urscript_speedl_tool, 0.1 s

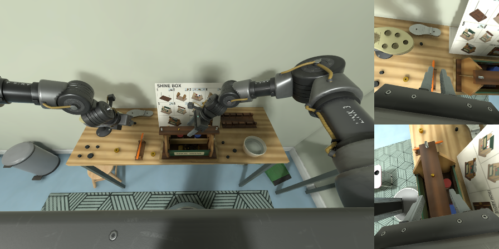R 14 581 403, -53 85 -1, -1 0 100, 62. L -292 527 406, 7 86 50, 99 0 -13, 18. Base. Camera 1564, 0 80 60, 100 0 0

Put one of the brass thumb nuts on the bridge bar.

speedl(in_tool([0.055, 0.001, -0.126, 0.00, 0.00, 0.00]), a=5) # right
rq_move(112) # right
speedl(in_tool([-0.124, -0.100, 0.098, 0.26, 0.03, -0.45]), a=5) # left
rq_move(134) # left
set_base([0.000, 0.000, 0.00])
